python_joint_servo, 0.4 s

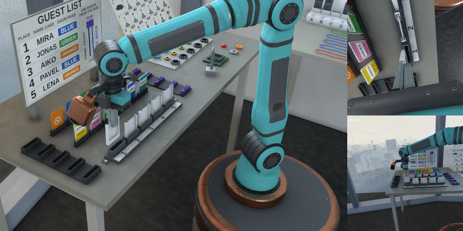R joints -46 1 104 0 74 -39, 477 436 901, 0 0 -100, -100 9 0, 0. Camera -102 1331 1666, 32 -76 -57, -91 -42 6
arm.servo_j([-0.809, 0.026, 1.822, -0.001, 1.293, -0.676])
arm.gripper.move(0.000)

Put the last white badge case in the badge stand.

arm.servo_j([-0.816, 0.012, 1.854, 0.002, 1.278, -0.670])
